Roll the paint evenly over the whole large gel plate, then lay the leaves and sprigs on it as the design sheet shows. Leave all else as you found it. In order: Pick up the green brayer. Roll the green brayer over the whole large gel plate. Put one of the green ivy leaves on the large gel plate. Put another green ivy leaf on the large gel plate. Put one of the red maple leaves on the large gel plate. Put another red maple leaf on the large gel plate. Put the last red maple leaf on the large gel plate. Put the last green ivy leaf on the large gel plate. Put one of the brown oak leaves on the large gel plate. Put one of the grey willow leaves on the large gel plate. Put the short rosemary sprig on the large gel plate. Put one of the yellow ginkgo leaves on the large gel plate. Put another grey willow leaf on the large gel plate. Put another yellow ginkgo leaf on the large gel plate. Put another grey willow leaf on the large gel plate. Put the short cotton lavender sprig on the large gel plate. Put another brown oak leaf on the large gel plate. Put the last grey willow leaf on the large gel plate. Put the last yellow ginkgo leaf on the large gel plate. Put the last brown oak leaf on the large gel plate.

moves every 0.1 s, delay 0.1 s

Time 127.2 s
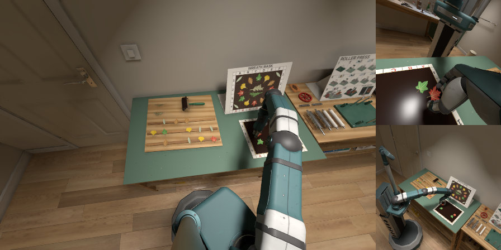C560 R610687340525596487431508428024t515519624i515571626m507544573e582609291 E558560

R500504500
R501510499501500500500
R501513499
R500512500
R500509500t500501500i500499500
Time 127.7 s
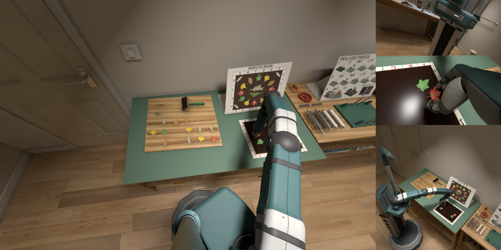C560 R610691340525596488431509428024t515519624i515571626m507544573e582612291 E558560

Rt499500500i500499500
Rt500498500i500502500
Rt500496500i500504500
Rt500495500i500505500
Rt500498500i500505500
